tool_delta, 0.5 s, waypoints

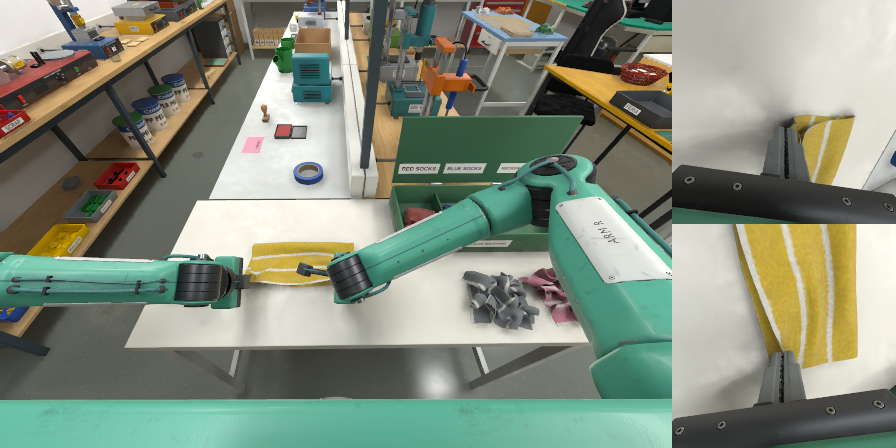R 14 606 339, -6 88 47, 0 -47 88, 2. L -237 604 328, 6 88 48, -1 -48 88, 2. Base. Head 0 49. Camera 631, 0 75 66, 100 0 0

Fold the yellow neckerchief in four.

R501494497500500500510 L501493498500500500511 B500500500
